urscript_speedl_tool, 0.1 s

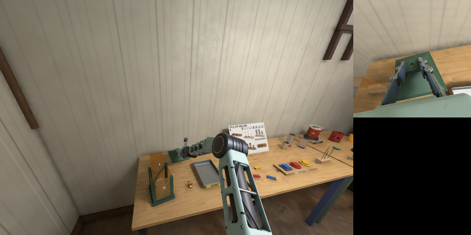R 17 632 824, -26 55 79, 95 0 32, 39. Base. Camera 784, 0 37 93, 100 0 0

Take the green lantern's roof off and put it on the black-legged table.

speedl(in_tool([-0.146, 0.017, 0.114, 0.00, 0.00, 0.00]), a=5)
rq_move(253)
set_base([0.000, 0.000, 0.00])
